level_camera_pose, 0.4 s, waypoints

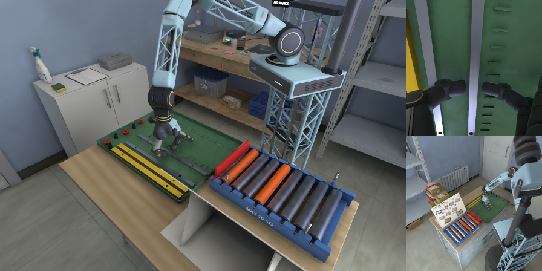R -161 698 811, 1 100 2, 63 -2 77, 25, tips 0 -25 157, 30 122 159, 0 23 160, -30 122 159. Base. Camera 715, 0 60 80, 100 0 0
R460674453501600502563498577025t500500500i500500500m500500500r500500500 B500500500

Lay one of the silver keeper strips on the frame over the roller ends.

R460676453501600502563498577025i500503497r500503497
